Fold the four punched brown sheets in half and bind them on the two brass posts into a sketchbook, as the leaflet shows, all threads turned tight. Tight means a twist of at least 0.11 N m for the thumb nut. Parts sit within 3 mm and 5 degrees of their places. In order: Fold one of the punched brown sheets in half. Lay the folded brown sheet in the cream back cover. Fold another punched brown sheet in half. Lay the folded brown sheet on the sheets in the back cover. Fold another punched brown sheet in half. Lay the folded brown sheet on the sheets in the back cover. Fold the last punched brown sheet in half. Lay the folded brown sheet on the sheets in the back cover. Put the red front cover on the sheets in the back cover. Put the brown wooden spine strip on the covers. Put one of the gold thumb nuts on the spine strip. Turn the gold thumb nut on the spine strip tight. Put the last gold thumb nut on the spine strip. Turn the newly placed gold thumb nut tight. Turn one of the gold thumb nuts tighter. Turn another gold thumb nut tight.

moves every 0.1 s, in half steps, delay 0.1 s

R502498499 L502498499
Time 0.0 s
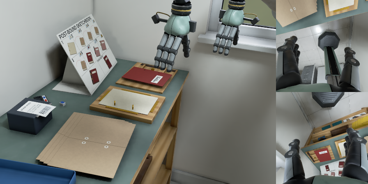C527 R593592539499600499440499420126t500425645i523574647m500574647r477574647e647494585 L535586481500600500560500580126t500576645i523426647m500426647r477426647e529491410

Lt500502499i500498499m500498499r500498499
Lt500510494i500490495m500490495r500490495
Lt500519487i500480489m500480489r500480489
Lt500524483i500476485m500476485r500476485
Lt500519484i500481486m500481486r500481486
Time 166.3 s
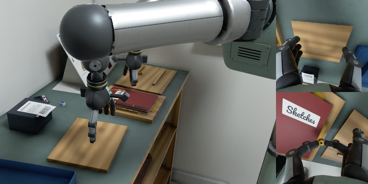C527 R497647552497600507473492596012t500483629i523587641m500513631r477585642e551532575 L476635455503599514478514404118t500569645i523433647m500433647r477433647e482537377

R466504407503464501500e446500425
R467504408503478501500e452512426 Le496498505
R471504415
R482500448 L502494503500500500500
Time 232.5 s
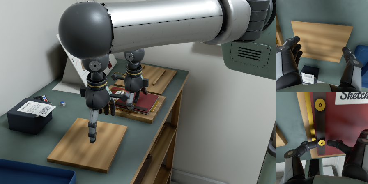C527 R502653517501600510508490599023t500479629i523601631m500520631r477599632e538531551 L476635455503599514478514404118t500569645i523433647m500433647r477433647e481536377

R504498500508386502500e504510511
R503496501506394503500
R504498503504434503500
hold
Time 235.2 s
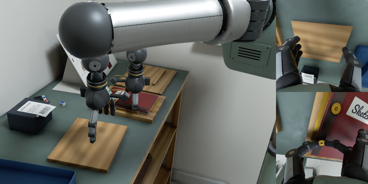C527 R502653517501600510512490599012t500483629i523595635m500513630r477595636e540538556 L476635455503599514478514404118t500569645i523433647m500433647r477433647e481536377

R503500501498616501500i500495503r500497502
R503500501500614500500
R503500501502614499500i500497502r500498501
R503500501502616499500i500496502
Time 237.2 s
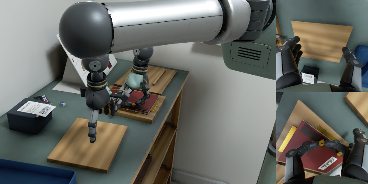C527 R501653517485599497404485479012t500483629i523586640m500513631r477587641e558567574 L476635455503599514478514404118t500569645i523433647m500433647r477433647e482536377

R502498499501614502500
R502498499501608502500t500503499m500495498e476508465
R502498499501566502500
R502498499500522500500
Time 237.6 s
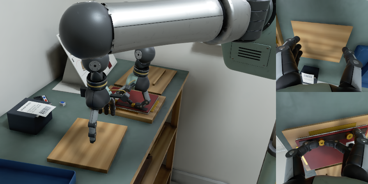C527 R501653517485599508413483547012t500483629i523586640m500513631r477587641e555570568 L476635455503599514478514404118t500569645i523433647m500433647r477433647e482536377

R503500501500504500500
hold
hold
R504498500500498500500t500502499m500497499
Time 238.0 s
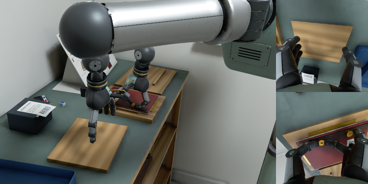C527 R501653517485599508414483548012t500483629i523586640m500513631r477587641e555570567 L476635455503599514478514404118t500569645i523433647m500433647r477433647e481536377

R505498502500494500500t500501500m500499500e496486505
R504498500500494500500t500499500m500500499e494480506
R503498501500486500500m500501500e495478507
R503500501500448500500t500498500e502470520
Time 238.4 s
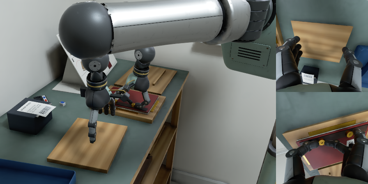C527 R502653517485599507411484542013t500483629i523586640m500514631r477587641e554566569 L476635455503599514478514404118t500569645i523433647m500433647r477433647e481536377

R504500503500408500500t500498500m500501500
R505498502499390498500t500496500m500503500
R504498500498384497500t500496500m500505500e505472520
R502500499501386493500m500505500
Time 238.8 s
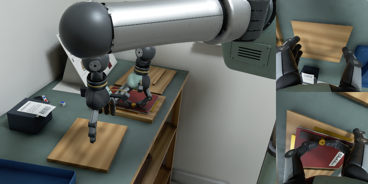C527 R502653517486599495407485467020t500480629i523586640m500517631r477587641e556560574 L476635455503599514478514404118t500569645i523433647m500433647r477433647e481536377

R501500502503386494500t500499500m500503500
R502498499504384495500i500508495r500508495e474464482
R503500501503386496500i500512492r500512492
R502498503502386499500i500512492
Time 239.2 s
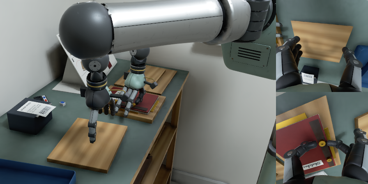C527 R502653517497600491464491407024t500479629i523593637m500520631r477594637e551552572 L476635455503599514478514404118t500569645i523433647m500433647r477433647e482536377

R503498501500386500500i500508494m500499500r500506495e476466477
R503498501500386500500i500505496r500504496
R503498501498386501500r500504496
R502498499498386501500i500502498e474464466
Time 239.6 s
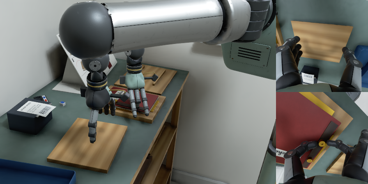C527 R502653517504600492549491413023t500479629i523601630m500519631r477597634e546545567 L476635455503599514478514404118t500569645i523433647m500433647r477433647e482536377

R503498501500388500500r500504497
R503498501500386500500
R503500501498386501500e474462457
R504498503498386501500r500504496
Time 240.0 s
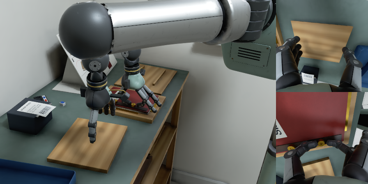C527 R502653517509600498598491481023t500479629i523602629m500519631r477599632e540537558 L476635455503599514478514404118t500569645i523433647m500433647r477433647e481536377

R504498503498386501500
R503498501498386501500r500504497e488482470
R503498501498386501500r500502498e493492483
R504500500498388501500r500503497e497502490
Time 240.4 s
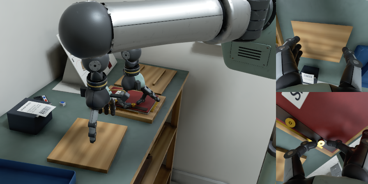C527 R502653517507600504584491554023t500479629i523602629m500519631r477601631e538532552 L476634455503599514478514404118t500569645i523433647m500433647r477433647e481536377

R503500501500386500500e498504497
R503498501502384499500e498502497
R504498500503384501500e499494498
R502496499505386502500e503506510
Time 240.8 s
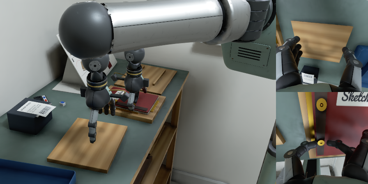C527 R502653517500600510503490599023t500479629i523602629m500519631r477603629e538531551 L476634455503599514478514404118t500569645i523433647m500433647r477433647e481536377

R503496501508386502500e505508513
R503498501506384503500
R501496502505392504500
R504498500502436503500
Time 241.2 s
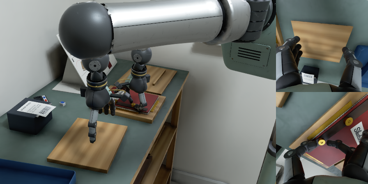C527 R502653517488599511428484567023t500479629i523602629m500519631r477603629e538528553 L476635455503599514478514404118t500569645i523433647m500433647r477433647e481536377

R504498500501476502500
hold
hold
R501500502500504500500t500502500m500498500
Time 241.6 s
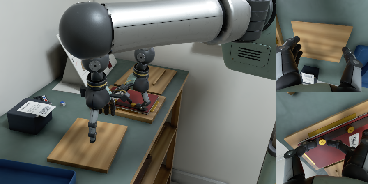C527 R502653517487599510421483559023t500479629i523602629m500519631r477603629e539527553 L476635455503599514478514404118t500569645i523433647m500433647r477433647e481536377

R501500502500506500500t500505500m500495500
Rm500495500
R502498499498504501500t500504500m500495500
R502498499500506500500t500503500m500499500
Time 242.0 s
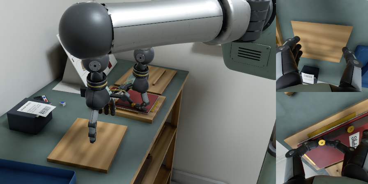C527 R501653517487599510423483562015t500483629i523602629m500515631r477603629e539527553 L476635455503599514478514404118t500569645i523433647m500433647r477433647e481536377

R503498501500508500500t500499499m500498499
R503498501500518500500t500501498i500497503m500495497r500496503
R503498501500534500500i500494505r500494505
R502500499496566497500t500502499i500494505r500494505
